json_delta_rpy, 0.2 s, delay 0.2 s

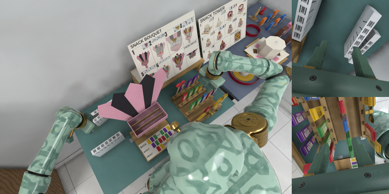R 350 -328 202, -1 1 -100, -100 2 1, 44. L 538 234 150, 5 -18 -98, 96 29 -1, 48. Base. Camera 190 105 905, 38 -21 -90, -58 -82 -5

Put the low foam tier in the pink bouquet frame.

{"left": {"position": {"x": 36.0, "y": -2.9, "z": -25.3}, "rotation": {"roll": 0.3, "pitch": 0.3, "yaw": -5.4}}}
